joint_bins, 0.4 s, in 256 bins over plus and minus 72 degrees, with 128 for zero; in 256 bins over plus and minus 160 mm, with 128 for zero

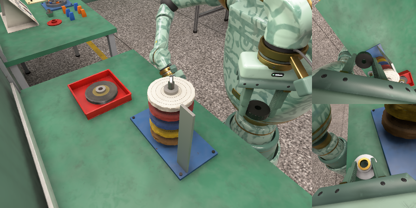R joints 54 65 -89 118 -87 46 -90, 294 -156 22, -18 71 -68, 97 25 0, 40. L joints 155 55 -122 131 155 -102 155, 342 234 347, -1 0 -100, 85 -52 -1, 45. Torso joints 292. Base. Camera 642 450 675, -25 -67 -70, -92 38 -4

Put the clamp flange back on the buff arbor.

132 132 130 135 126 132 134 70 128 128 128 128 128 128 128 81 128 128 128 128
